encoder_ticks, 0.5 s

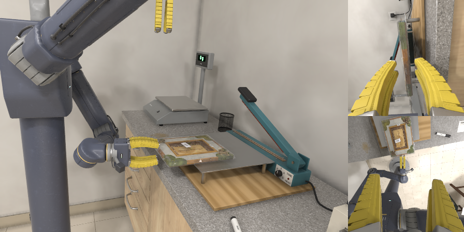R joints 132 48 -87 117 -98 134 -139, 381 -233 497, 0 0 -100, -25 -97 0, 110. L joints 29 -6 -98 105 -19 -123 -153, 395 -205 82, 99 -14 0, 0 0 -100, 43. Camera 145 -1006 479, 34 89 -29, 94 -33 7
3548,2591,1059,3379,937,3570,466,110,2377,1975,937,3248,1833,645,310,43

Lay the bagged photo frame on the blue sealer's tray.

3548,2591,1058,3379,936,3570,466,110,2394,1970,955,3300,1863,635,264,42
